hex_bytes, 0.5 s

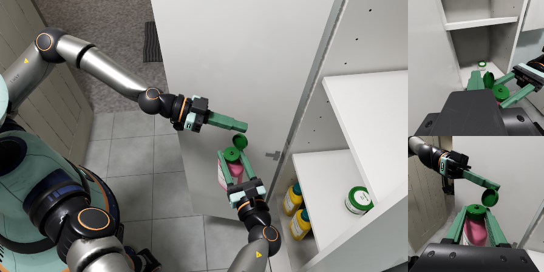R 41 642 386, -26 7 96, 97 0 26, 40. L 70 589 429, 95 26 -18, -19 0 -98, 0. Camera 837, -3 82 57, 100 4 0

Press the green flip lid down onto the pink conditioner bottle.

8008007FF8008008009E97CF9BA767800800800FFF
